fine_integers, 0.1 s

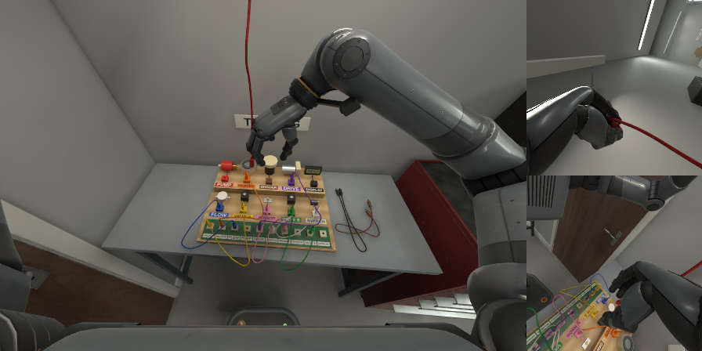R 437 -22 359, 0 0 -100, -18 98 0, 37, tips 17 20 123, 26 73 125, 6 73 124, -13 41 65. L 525 -13 771, 65 -63 -43, 8 61 -78, 4, tips 16 -35 123, 24 -57 125, 6 -54 124, -14 -43 56. Base. Head 0 49. Camera 129 0 643, 66 0 -75, 0 -100 0
43741,-2180,35895,2888,-31255,-33,3653,1651,1996,12329,2592,7319,12455,560,7278,12422,-1321,4101,6498,52532,-1308,77111,-3032,21893,-11082,412,1610,-3459,12345,2433,-5657,12520,560,-5386,12378,-1360,-4326,5608,0,0,0,-1,8485

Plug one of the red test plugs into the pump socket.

43736,-2179,35894,2888,-31255,-33,3700,1661,1945,12304,2580,7333,12452,560,7291,12418,-1326,4026,6679,52546,-1333,77132,-3033,21896,-11081,0,1820,-4600,12021,2333,-4857,12227,560,-5084,12246,-1350,-4330,5599,2,-1,1,-4,8483
